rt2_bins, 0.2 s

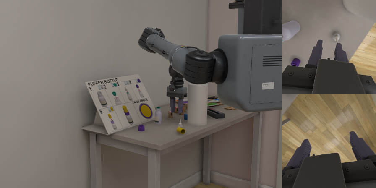R 482 -437 360, 0 0 -100, 0 -100 0, 94. L 546 87 88, 0 0 -100, -80 -60 0, 32. Base. Camera -1174 917 510, 92 -34 -17, -35 -94 0

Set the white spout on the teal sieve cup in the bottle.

0 128 128 128 128 128 128 0 116 120 117 129 127 135 169 128 128 128
